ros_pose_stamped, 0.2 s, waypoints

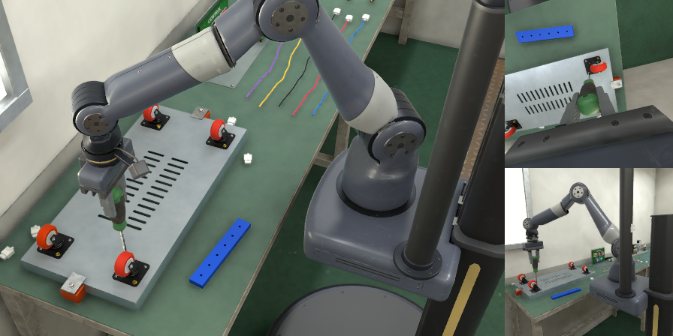R 480 312 178, 0 0 -100, -5 100 0, 31. Base. Camera -57 944 1049, 27 -66 -70, -92 -39 0
pose: {position: {x: 0.4804, y: 0.3124, z: 0.1775}, orientation: {x: -0.025, y: 1.000, z: -0.001, w: 0.002}}
gripper: {position: 0.0309}
base: {forward: 0.0000, left: 0.0000, turn_left: 0.000}

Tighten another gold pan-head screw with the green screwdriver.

pose: {position: {x: 0.4811, y: 0.3137, z: 0.1767}, orientation: {x: 0.225, y: 0.974, z: -0.001, w: 0.001}}
gripper: {position: 0.0212}
